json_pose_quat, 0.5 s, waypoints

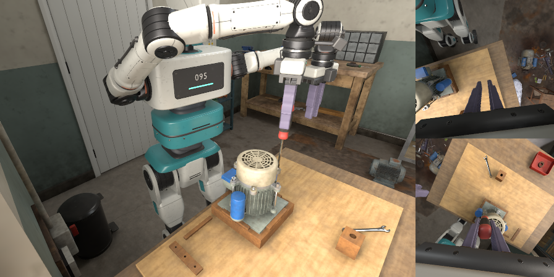R 462 61 331, 0 0 -100, 51 -86 0, 28. L 396 293 269, 0 0 -100, -1 100 0, 18. Base. Camera 806 -425 597, -72 49 -49, 57 82 -2
{"right": {"position": [0.462, 0.061, 0.331], "rotation": [0.000, 0.964, 0.267, -0.001], "gripper": 0.028}, "left": {"position": [0.396, 0.293, 0.269], "rotation": [0.000, -0.006, 1.000, 0.000], "gripper": 0.018}, "base": [0.000, 0.000, 0.000]}

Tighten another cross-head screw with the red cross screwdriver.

{"right": {"position": [0.462, 0.060, 0.329], "rotation": [0.002, 0.966, -0.258, 0.000], "gripper": 0.000}}
